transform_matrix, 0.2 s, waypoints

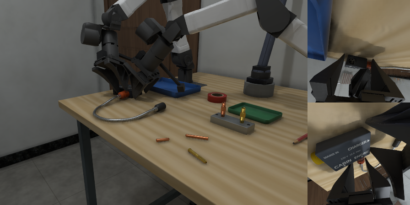R 394 -291 851, 28 47 -84, -29 87 39, 34. L 341 -251 836, 26 -61 -75, 92 40 -1, 75. Camera 807 357 1056, -62 -72 -32, -76 65 -1
right matrix: -0.916 -0.291 0.277 0.394 -0.135 0.872 0.470 -0.291 -0.378 0.393 -0.838 0.851; gripper: 0.034
left matrix: -0.301 0.918 0.257 0.341 0.689 0.396 -0.607 -0.251 -0.659 -0.006 -0.752 0.836; gripper: 0.075

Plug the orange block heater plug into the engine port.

right matrix: -0.919 -0.286 0.273 0.386 -0.134 0.875 0.465 -0.307 -0.372 0.391 -0.842 0.875
left matrix: -0.302 0.918 0.255 0.332 0.692 0.396 -0.604 -0.235 -0.656 -0.006 -0.755 0.859
